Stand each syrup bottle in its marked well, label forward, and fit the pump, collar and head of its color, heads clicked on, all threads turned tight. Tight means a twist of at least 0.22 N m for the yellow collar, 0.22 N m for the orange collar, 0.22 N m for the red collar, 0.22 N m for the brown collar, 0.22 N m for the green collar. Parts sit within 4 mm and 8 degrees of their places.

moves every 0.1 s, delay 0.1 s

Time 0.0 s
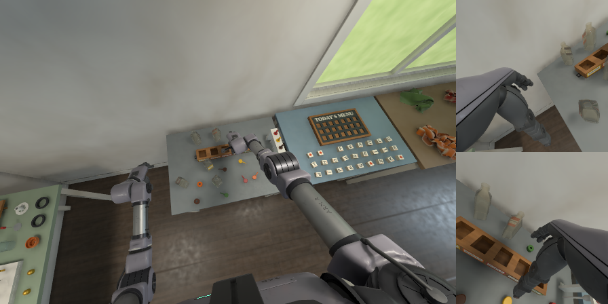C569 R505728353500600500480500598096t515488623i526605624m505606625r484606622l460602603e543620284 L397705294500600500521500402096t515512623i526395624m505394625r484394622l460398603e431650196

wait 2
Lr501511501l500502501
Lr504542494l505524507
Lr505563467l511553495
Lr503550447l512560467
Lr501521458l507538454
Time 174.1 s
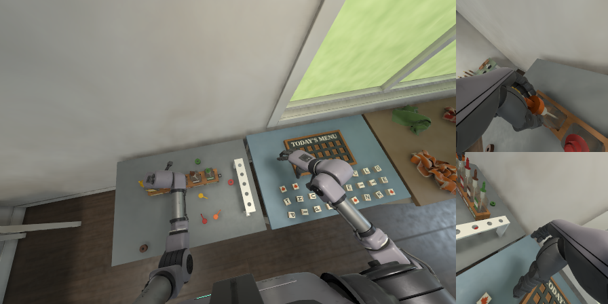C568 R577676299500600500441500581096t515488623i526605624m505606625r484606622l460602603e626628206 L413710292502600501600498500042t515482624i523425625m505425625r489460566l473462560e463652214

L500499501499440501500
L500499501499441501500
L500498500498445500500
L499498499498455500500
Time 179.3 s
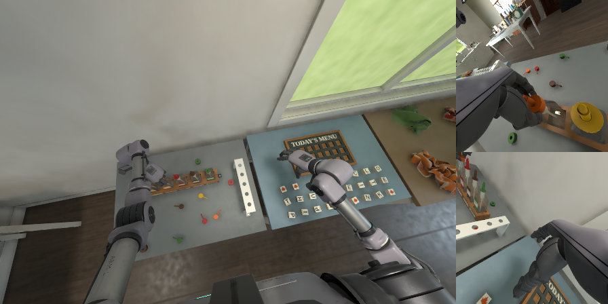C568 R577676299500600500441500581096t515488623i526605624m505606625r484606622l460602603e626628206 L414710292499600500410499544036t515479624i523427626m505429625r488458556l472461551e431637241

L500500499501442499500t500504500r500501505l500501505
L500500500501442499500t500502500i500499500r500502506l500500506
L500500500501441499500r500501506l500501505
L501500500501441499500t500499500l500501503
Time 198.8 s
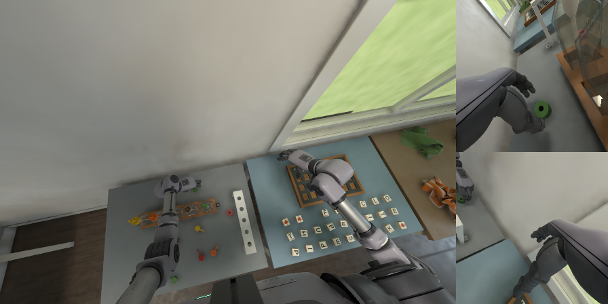C569 R572674301500600500440500580096t515488623i526605624m505606625r484606622l460602603e622626209 L447744287500600500411500455058t515490624i524417626m505417625r489460565l473462559e447649218

L500516500
L499517500t500495500i500505500m500505500
L499514501t500496500i500505500m500505500
L500510501t500496500i499506500m500505500
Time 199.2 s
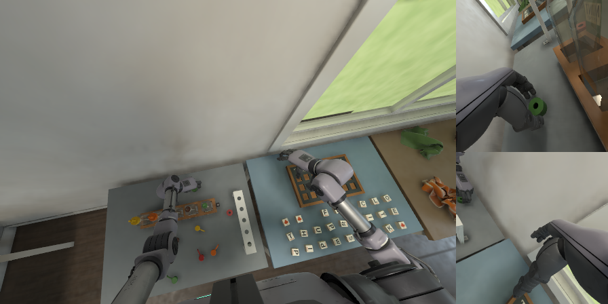C569 R572674301500600500440500580096t515488623i526605624m505606625r484606622l460602603e622626209 L447751287500600500411500455045t515483624i523423626m505424625r489460565l473462559e445647225

L500506500i499506500m500505500
Lt500496500i499506500m500505500
Lt500496500i499506500m500505500
Lt500496500i499506500m500505500
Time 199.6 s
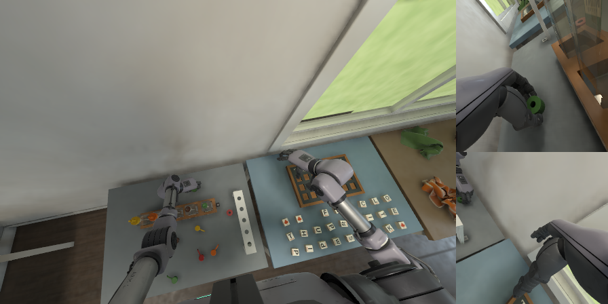C569 R572674301500600500440500580096t515488623i526605624m505606625r484606622l460602603e622626209 L447752287500600500411500455034t515479624i522430626m505430625r489460565l473462559e445646227

Lt500501500i500501500m500505500
Lt500496499i500504499m500501499
Lt501487498i499507498m500504498r500500499l500500499
L500499500t501482497i499509498m500505498r500500497l500500497
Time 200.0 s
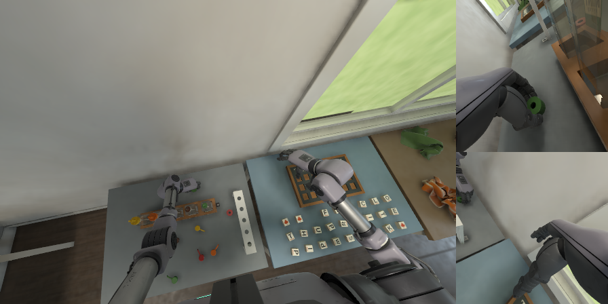C569 R572674301500600500440500580096t515488623i526605624m505606625r484606622l460602603e622626209 L447752287500600500411500455032t515479624i522432626m505432625r489460565l473462559e445646227

L500495501m500506498
L500489501500498500500i499510498m500507498r500500497
L498477500500491500500r500500497l500500498
L495466499500483500500t502485497l500500498
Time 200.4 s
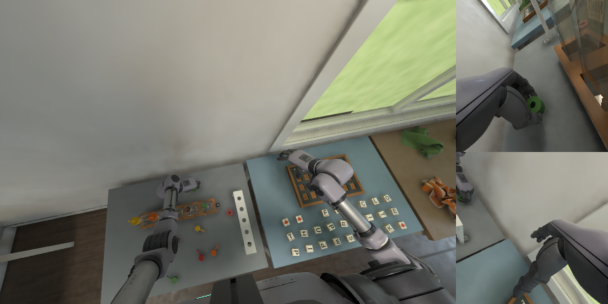C569 R572674301500600500440500580096t515488623i526605624m505606625r484606622l460602603e622626209 L446747287500600500413500451031t514478624i522432626m505433625r489460561l473462556e446649220

L489454498500475500500t503482496i499511497m500508498r500500497l500500498
L482445499500467500500t503480495i499512497m500509497l500499498
L477440499500462500500t503478494i499513496m500510496r500499497l500499498
L476439499500461500500l500499498
